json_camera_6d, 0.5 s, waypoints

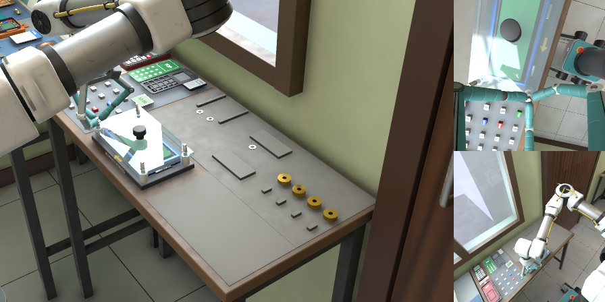R -282 -48 1334, -1 80 59, -93 21 -29, 9, tips 0 -10 167, 10 6 168, -10 6 168. Base. Camera 782, 1 -81 -59
{"arm": {"position": [-0.282, -0.048, 1.334], "rotation": [0.360, 0.556, -0.749, -0.933, 0.210, -0.292], "gripper": 0.009, "thumb": [0.000, -0.010, 0.167], "index": [0.010, 0.006, 0.168], "middle": [-0.010, 0.006, 0.168]}, "base": [0.000, 0.000, 0.000]}

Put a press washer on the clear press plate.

{"arm": {"position": [-0.281, -0.041, 1.340], "rotation": [0.359, 0.556, -0.749, -0.933, 0.209, -0.292], "gripper": 0.011, "thumb": [0.000, -0.012, 0.167], "index": [0.010, 0.006, 0.168], "middle": [-0.011, 0.006, 0.168]}, "base": [0.000, 0.000, 0.000]}
